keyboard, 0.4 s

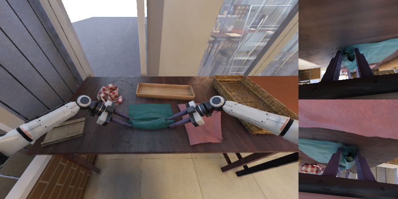R 131 514 326, -75 66 1, -1 0 -100, 36. L -119 513 327, 76 65 -1, 1 0 100, 35. Base. Head 0 45. Camera 532, 0 70 71, 100 0 0

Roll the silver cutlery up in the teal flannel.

R> w16 x20 L> w15 x6
